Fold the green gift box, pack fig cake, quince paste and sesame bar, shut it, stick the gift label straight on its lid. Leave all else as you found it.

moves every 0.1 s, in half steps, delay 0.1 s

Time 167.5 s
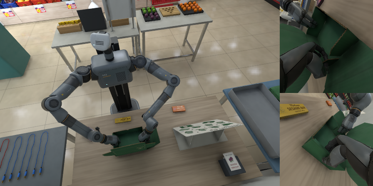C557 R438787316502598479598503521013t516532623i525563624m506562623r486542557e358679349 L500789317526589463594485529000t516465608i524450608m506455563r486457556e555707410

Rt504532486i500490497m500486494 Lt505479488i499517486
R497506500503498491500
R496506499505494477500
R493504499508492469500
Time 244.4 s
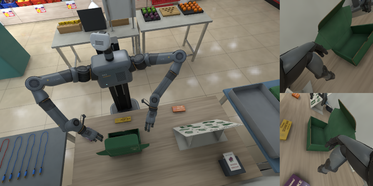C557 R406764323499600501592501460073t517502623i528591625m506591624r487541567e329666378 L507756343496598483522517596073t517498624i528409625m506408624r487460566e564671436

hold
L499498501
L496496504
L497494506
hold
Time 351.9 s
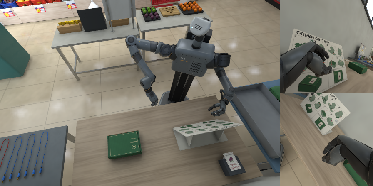C557 R522764396500600500558500419005t517536624i524557624m506558625r486558621e475676489 L638758370411537473492545589031t517477623i526430625m506429624r487460567e675741492

R499500501 B500500534
B500500525
B500500517
R499500501500502500500 L497500500 B500500508
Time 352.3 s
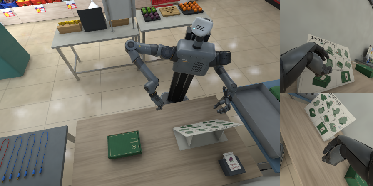C557 R531764387500600500566500425005t517536624i524557624m506558625r486558621e475676475 L650758375415537464483545587031t517477623i526430625m506429624r487460567e673741499

hold
hold
hold
hold
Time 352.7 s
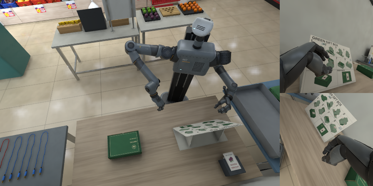C557 R532764386500600500567500426005t517536624i524557624m506558625r486558621e475676473 L651758375415537462481545587031t517477623i526430625m506429624r487460567e673741500

L508500500t500501500i500499499m500499500
L548498505t500506500i501493499m500494500e534488499
L591496504t500507500i501493500m500493500e549488492
L613496492503500500500e542504474
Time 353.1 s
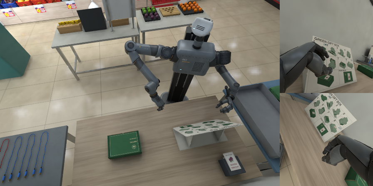C557 R532764387500600500567500426005t517536624i524557624m506558625r486558621e475676473 L658758376415538463482545587038t517480623i526426624m506426624r487460567e676740500

L611496476e534522455
L596496451501502501500i500499500
L580496427501502501500
L561496407503500500500
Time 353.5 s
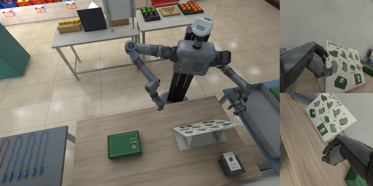C557 R532764387500600500567500426005t517536624i524557624m506558625r486558621e475676473 L680757369415538464482544588045t517484623i526422625m506422624r487460567e685743491

L544500396
L530500390503498500500
R500500500 L517500386
L502498385e530500399
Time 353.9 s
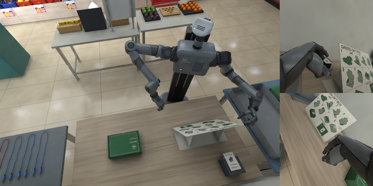C557 R532764387500600500567500426005t517536624i524557624m506558625r486558621e475676473 L690757346414537465482542589045t517484623i526422625m506422624r487460567e697748470

L486498387501498499500
L469500390504500498500
L454500395
L440500401
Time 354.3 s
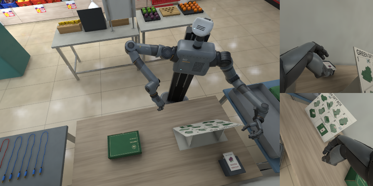C557 R533764387500600500567500426005t517536624i524557624m506558625r486558621e475676473 L686756322414538467483541590046t517484623i526422625m506422624r487460567e701748447

L430500408501498499500
L426500413503498500500
R500500500 L427500420e481490430
L454500450501498499500e491492458
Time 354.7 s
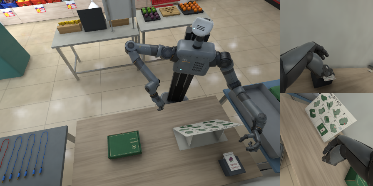C557 R532764387500600500567500426005t517536624i524557624m506558625r486558621e475676473 L671756302413538467483539590046t517484623i526422625m506422624r487460567e697747429

L481502482
hold
hold
L499500501
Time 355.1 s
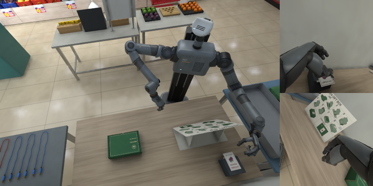C557 R533764387500600500567500426005t517536624i524557624m506558625r486558621e475676473 L667756298414538467483539590046t517484623i526422625m506422624r487460567e696746423

hold
L497502500
L496502499
hold
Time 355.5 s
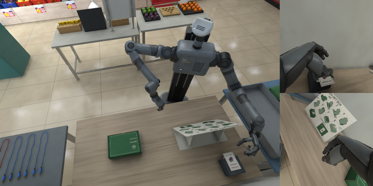C557 R532764386500600500567500426005t517536624i524557624m506558625r486558621e475676473 L667756298414539467483539590046t517484623i526422625m506422624r487460567e696746424

hold
hold
L496524504491500497500
L492548509484500496500
L490558510482498496500
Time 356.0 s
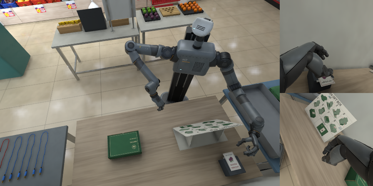C557 R532764386500600500567500426005t517536624i524557624m506558625r486558621e475676473 L666758298414538466483542589046t517484623i526422625m506422624r487460567e694748424

L489558509480498498500
L489558506482498496500
L490558502484498496500
L488554489
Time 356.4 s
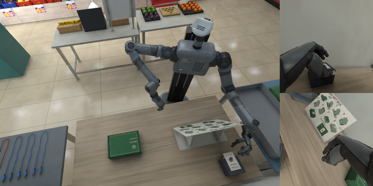C557 R532764386500600500567500426005t517536624i524557624m506558625r486558621e475676473 L664771300416535460483554582046t517484623i526422625m506422624r487460567e684753423

L484544476497500500500t500499500
L485524472t500495500i500502500m500502500r500500499
L488506475t500498500r500499500
L494496480t500495500i500503500m500502500
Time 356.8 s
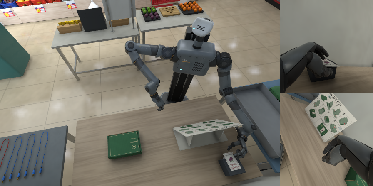C557 R532764386500600500567500426005t517536624i524557624m506558625r486558621e475676473 L660780296416534458483558580044t517483623i526422625m506423624r487460566e678753416

L495496487t501487498i499507499m500506499r500500498
L497496492t500497500i500504500m500504500r500501500
L500494494t500497500i500503500m500503500
L500494497t501488498i499507499m500507499r500500498
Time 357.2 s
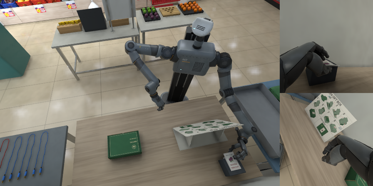C557 R532764387500600500567500426005t517536624i524557624m506558625r486558621e475676473 L659779293416534458484557580029t517474622i526428624m506428624r487460565e677751412

Lt500499501i500503500m500504500r500500501
L499498501t500494499i500504499m500504499r500499500
Lt499506502i500499501m500499501r500500502
L500498500t500502501
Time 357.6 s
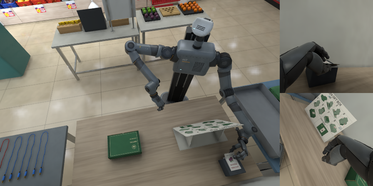C557 R532764386500600500567500426005t517536624i524557624m506558625r486558621e475676473 L659778292416534458484557580020t517470623i525433624m506433624r487460566e678751412

Lt500493498i500503499m500504499r500500499
L499498499t500499500i500501500m500500501r500499500
Lt500493498i500504499m500503499r500500499
L499498501t500505501i500499501m500500501r500500501
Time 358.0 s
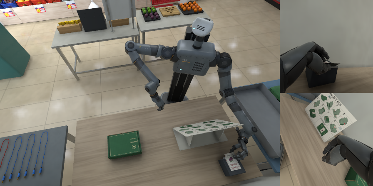C557 R532764386500600500567500426005t517536624i524557624m506558625r486558621e475676473 L659778292416534458483557580016t517467622i525434624m506434624r487460566e678751412

Li500500501
hold
hold
hold
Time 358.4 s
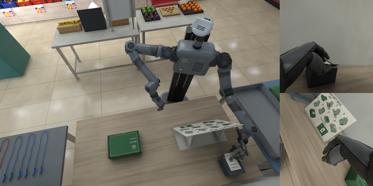C557 R532764386500600500567500426005t517536624i524557624m506558625r486558621e475676473 L659778292416534458483557580020t517471623i525434625m506434625r487460567e678751413

hold
L503500500
hold
hold
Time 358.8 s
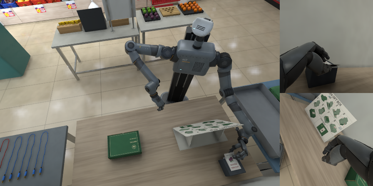C557 R532764386500600500567500426005t517536624i524557624m506558625r486558621e475676473 L659778292416534458484557580021t517472623i525434625m506434625r487460567e678751413

hold
Lt500496501i499506500m500505500
hold
Lt500495500i499507500m500506500
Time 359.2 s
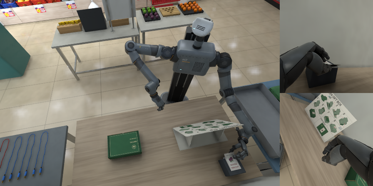C557 R532764386500600500567500426005t517536624i524557624m506558625r486558621e475676473 L659778292416534458484557580019t517471624i525436625m506436625r487460567e678751412

Lt500494500i499507500m500506500
Lt500494500i499507500m500506500
L501498501t500495499i499506499m500506499
Lt500494499m500505499
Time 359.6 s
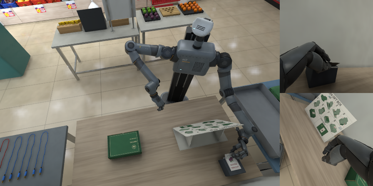C557 R532764386500600500567500426005t517536624i524557624m506558625r486558621e475676473 L659778292416534458484557580004t517464624i524445626m506443625r487460567e678751412

L501500501t500497499i500503499m500502499
Lt500493498i500504499m500503498r500500498
Lt501489496i499506498m500505497r500500497
L500498500i499506497m500506497r500500497
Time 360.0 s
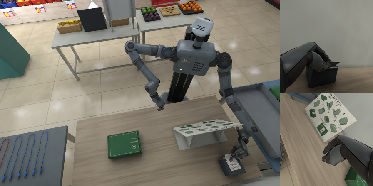C557 R532764386500600500567500426005t517536624i524557624m506558625r486558621e475676473 L659778292416534458484557580000t517461624i524448625m506445625r487459566e678751413

L501492499t502489496i499506497m500506497r500500497
L501484499r500500497
L503478497i499507498r500500497
L503472494r500500497
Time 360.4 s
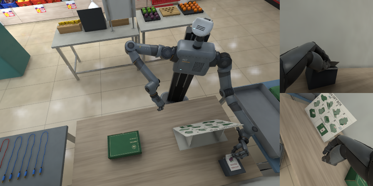C557 R532764386500600500567500426005t517536624i524557624m506558625r486558621e475676473 L659776292416534458483557580000t517460623i524448624m506446624r487459562e678751413

L505466489e516492498
L508458483r500499497
L509450479497500500500
L512446473491500497500
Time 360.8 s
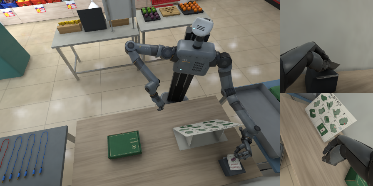C557 R533764386500600500567500426005t517536624i524557624m506558625r486558621e475676473 L661769290416534458484557580000t517460623i524448625m506447624r487459559e681750412

L516442468487500496500i499508497m500504498r500499499
L519442468484500496500
L519448474486500498500
L517462483490500499500
